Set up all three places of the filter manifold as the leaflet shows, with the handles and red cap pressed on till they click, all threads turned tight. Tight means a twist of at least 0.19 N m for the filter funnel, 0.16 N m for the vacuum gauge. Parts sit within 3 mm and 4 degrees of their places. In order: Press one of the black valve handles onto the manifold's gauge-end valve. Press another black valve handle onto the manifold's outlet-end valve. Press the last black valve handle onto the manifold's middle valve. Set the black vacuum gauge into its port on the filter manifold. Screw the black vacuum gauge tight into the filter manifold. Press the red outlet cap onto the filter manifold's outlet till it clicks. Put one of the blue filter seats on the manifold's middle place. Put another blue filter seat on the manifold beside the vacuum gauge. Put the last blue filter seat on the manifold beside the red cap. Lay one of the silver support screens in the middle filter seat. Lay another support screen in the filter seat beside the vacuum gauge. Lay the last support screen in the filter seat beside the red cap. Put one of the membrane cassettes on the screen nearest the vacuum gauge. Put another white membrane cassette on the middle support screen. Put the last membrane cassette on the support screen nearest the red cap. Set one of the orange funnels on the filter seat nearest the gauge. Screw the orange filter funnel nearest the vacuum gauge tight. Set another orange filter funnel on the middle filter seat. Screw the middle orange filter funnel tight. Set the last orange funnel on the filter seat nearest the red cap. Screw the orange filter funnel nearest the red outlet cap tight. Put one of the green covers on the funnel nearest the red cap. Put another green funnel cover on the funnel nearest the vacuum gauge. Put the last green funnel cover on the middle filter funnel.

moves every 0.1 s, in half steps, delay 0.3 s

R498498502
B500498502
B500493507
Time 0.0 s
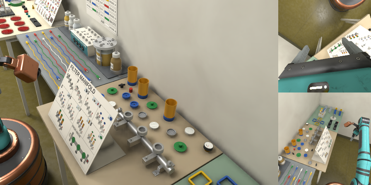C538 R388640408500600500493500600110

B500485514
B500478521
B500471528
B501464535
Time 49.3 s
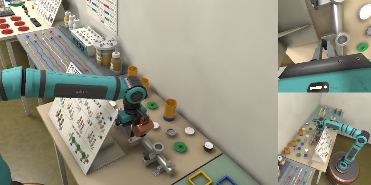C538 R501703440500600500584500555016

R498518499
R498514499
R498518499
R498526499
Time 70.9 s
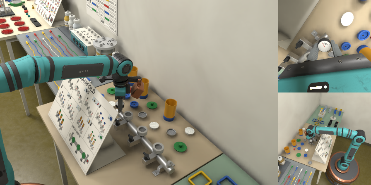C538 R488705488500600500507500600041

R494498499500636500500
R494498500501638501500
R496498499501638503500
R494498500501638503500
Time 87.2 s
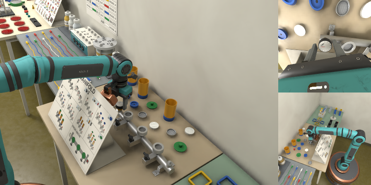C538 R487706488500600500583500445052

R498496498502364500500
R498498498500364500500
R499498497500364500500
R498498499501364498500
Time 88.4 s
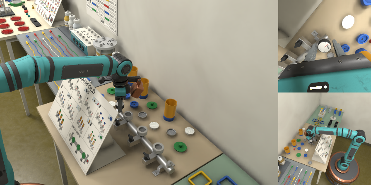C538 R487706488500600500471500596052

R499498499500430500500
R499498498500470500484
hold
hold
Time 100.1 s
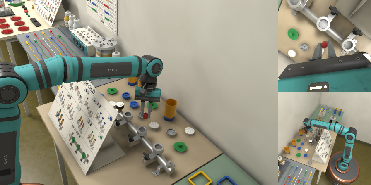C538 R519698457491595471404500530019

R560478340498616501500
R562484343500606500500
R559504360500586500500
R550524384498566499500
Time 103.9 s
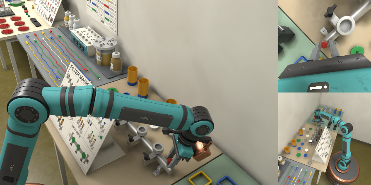C538 R540709408468595498494500600032

R498470500
R496442504
R493418512
R486408535
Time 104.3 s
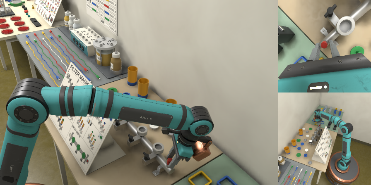C538 R540708408469595498494500600032

R477412561
R465434594500498500500
R455456620
R452482637500496498500
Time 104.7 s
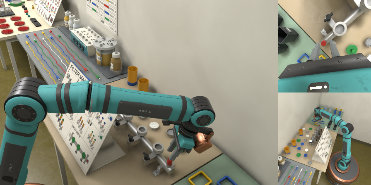C538 R539697410469595498494500600032

R449502645502496494530
R448518647503496490500
R447528646503496486500
R448536646503496484500
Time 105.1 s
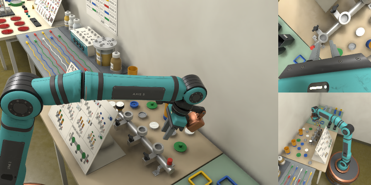C538 R533689429469595497493501600032

R449542646504496482500
R450544644504496480500
R449544644504498478500
R450544643504498478500
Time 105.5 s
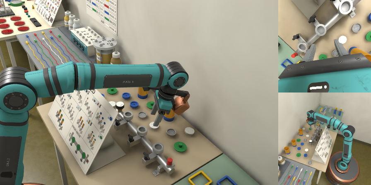C538 R524693454476597497490501600062

R449546645504498480500
R449546643504496482500
R451550639504496484500
R457552622504498486500
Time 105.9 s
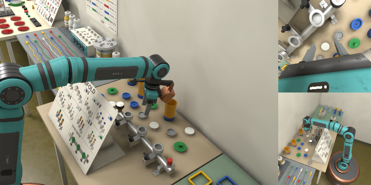C538 R515702482489599498488501599062

R465556598504498488500
R477552565
R487542537
R494524513
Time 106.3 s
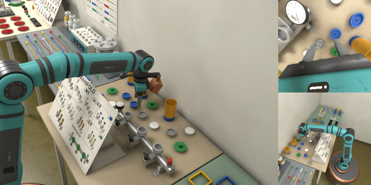C538 R507710504498600499486501599062

R495510503
hold
hold
hold
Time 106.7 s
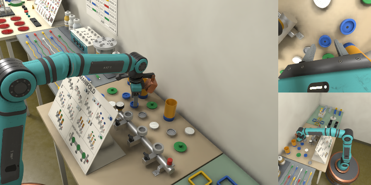C538 R505717511500600500486500599062

hold
R498496498
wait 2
R500508498
R500518498
R500526498
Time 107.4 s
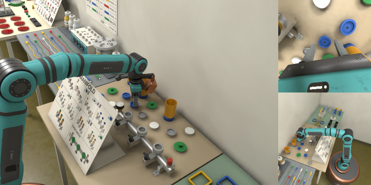C538 R505717511500600500486500599062

R500526498
R498520498
R498512500
R498504500
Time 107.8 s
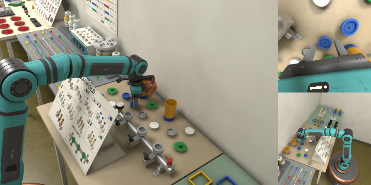C538 R505721511500600500486500599062

hold
R498498498500500500480
hold
hold
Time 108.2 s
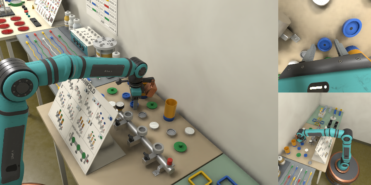C538 R506723511500600500486500599062

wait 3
R498486500
R501472496
R509452479
R519438454
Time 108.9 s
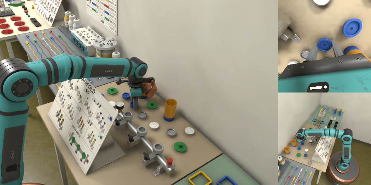C538 R506723511500600500486500599045

R532434420
R540434393
R541440370
R536444362
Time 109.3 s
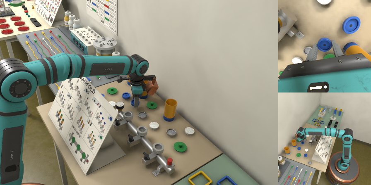C538 R507717508500600500486500599045

R526446356
R517446353
R505448353
R494450356
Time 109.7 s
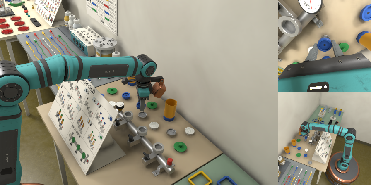C538 R515706486499600501486499599045

R486458371
R483468389
R485486421
R489500450
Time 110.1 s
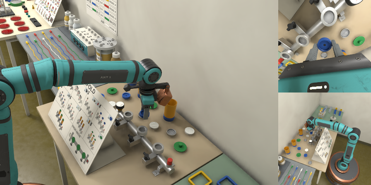C538 R516699464500600501486499599045

R493506475
R495504489
hold
hold
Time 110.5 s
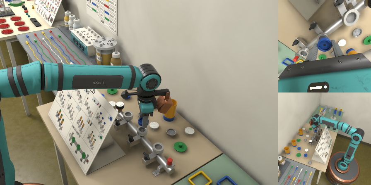C538 R514695449500600500486500599045

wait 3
R498504500
R498510500
R496518499
R496520499
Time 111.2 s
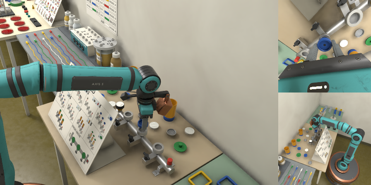C538 R514696448500600500486500599045

R496518499
R498516498
R498516498
R498516498
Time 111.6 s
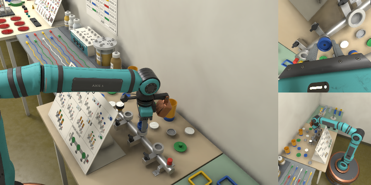C538 R513700448500600500486500599045

hold
R498504500500500500513
hold
hold
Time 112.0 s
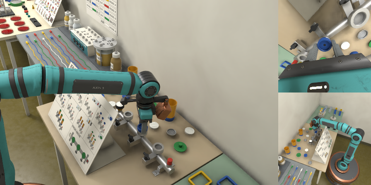C538 R513703448500600500486500599045

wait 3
R498486498
R496472499500498498500
R493452507500488498500
R487436520500472500500
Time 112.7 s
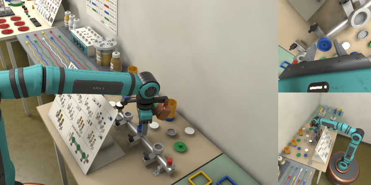C538 R514703448499600500486500599058

R477434555500444500500
R469440592500416500500
R464462621500396500500
R467488638500384500504
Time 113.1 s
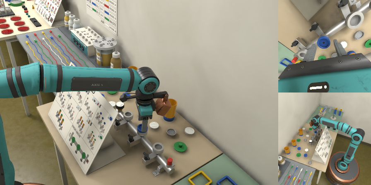C538 R512696450500600500476500597058

R471520643502378501500
R474542645501376501500
R471548646501376502500
R468546649501376502500
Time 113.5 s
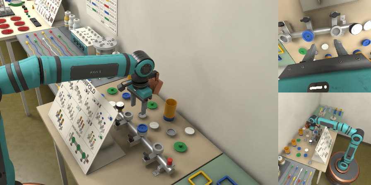C538 R508690467500600499432501573062

R464542647502376501500
R464542644502376502500
R465550637502376500500
R465558631502378501500
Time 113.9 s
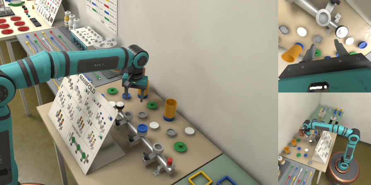C538 R503697492500600499400500509062

R470566615502390501500
R475566594502408501500
R483558563501438501500
R489542535501464502500
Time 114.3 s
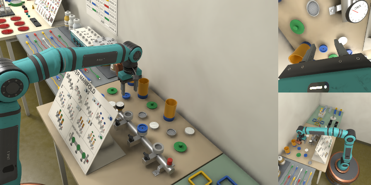C538 R497707519500600499425500433062

R492524514
R495510503502494499500
hold
hold
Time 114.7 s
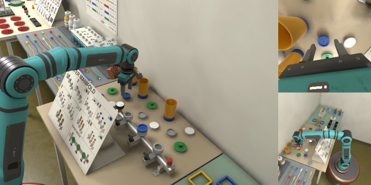C538 R495716529500600499453499412062

hold
hold
hold
R500506500
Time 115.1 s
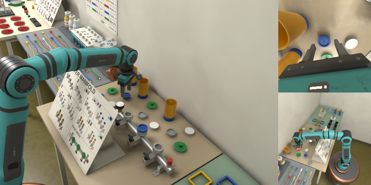C538 R494718530500600500455500411062

R502516499
R502524499
R502526499
R499520498
R497512499
R497504499
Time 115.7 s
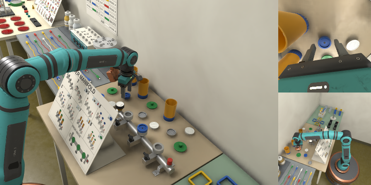C538 R495720530500600500455500411062

hold
R497498499500500500480
hold
hold
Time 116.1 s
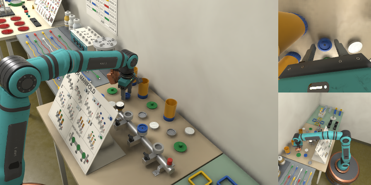C538 R495723530500600500455500411062

hold
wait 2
R499486498
R500470496500502500500
R499442485500508500500
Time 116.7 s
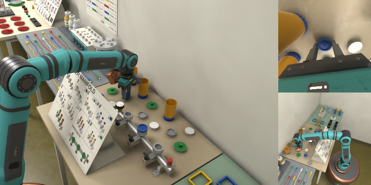C538 R495723530500600500455500411045

R500418469500518500500
R501400436500540500500
R502398405500564500500
R503408379500590500500
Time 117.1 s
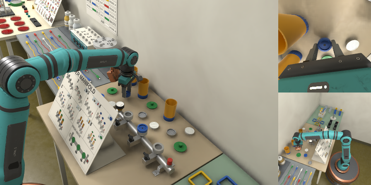C538 R495716528500600500451500413045

R505422368499608498500
R507436363499618499500
R507446362498622499500
R506454360500622500500
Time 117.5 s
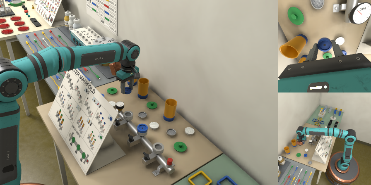C538 R496700510500600500417500444045

R504464359500618500500
R503484372500598500500
R502504395498574500500
R502522431498544499500
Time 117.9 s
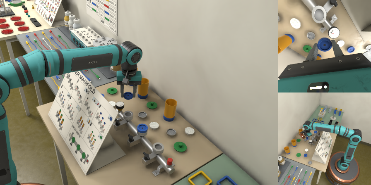C538 R497693490500600500400500503045

R500528461497522499500
R499522483
hold
hold
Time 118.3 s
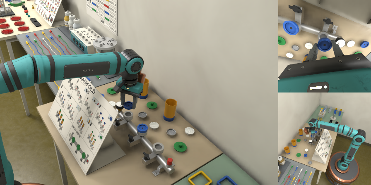C538 R498694473500600500410500543045

R497496499500500500500
R497496499
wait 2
R497504499
R497512499
R497518499
R499520498
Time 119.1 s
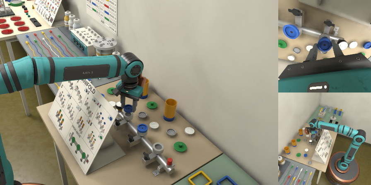C538 R498696472500600500411500545045

R499518498
R497516499
R496516497
R496516497
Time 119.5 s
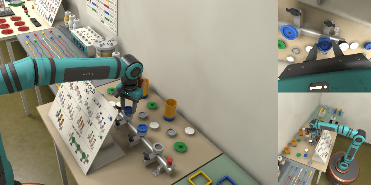C538 R498700472500600500411500545045

hold
R499504498500500500513
hold
R497498499
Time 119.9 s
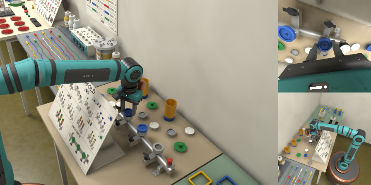C538 R498702472500600500411500545045

hold
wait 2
R499484498
R496470502
R488452513498500501500
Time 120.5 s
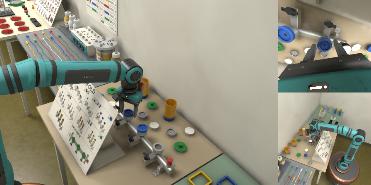C538 R498703472500600500411500545058

R475444531495500503500
R453458562486500507500
R431478591477502512504
R414504613468512516500
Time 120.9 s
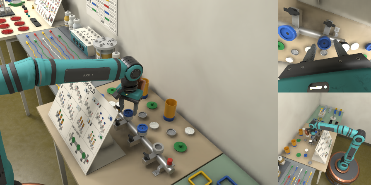C538 R497700472499600499411500545058

R406520624463524521500
R403532628463540524500
R402538631468552525500
R403546629476558521500
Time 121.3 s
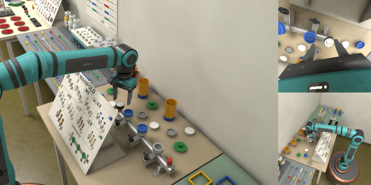C538 R488695486494599488412500547062

R406552624484556515500
R417562607493546510500
R433568585499534504500
R456562555502522501500
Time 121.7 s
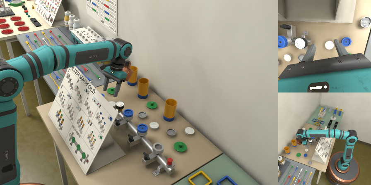C538 R472701508476593473427500568062

R474550528
R488528511
R495512504
hold
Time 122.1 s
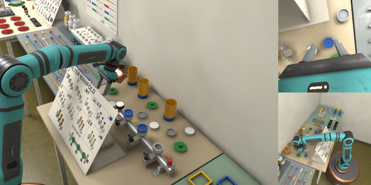C538 R460714524467591477444501583062

hold
hold
hold
hold
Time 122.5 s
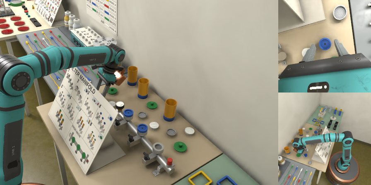C538 R459716526466591478445500584062

R499510497
R499522497
R499532497
R499532497
R499524497
R498514499
